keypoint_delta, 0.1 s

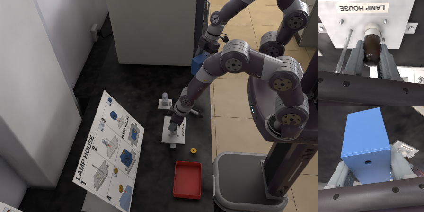R 175 837 1037, -31 93 -21, 56 0 -83, 58. L 22 985 763, -29 95 9, -31 0 -95, 27. Base. Camera 1047, -3 74 67, 100 4 0

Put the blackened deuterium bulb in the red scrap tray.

R500500500506499491494499509 L500500500501500504499500495
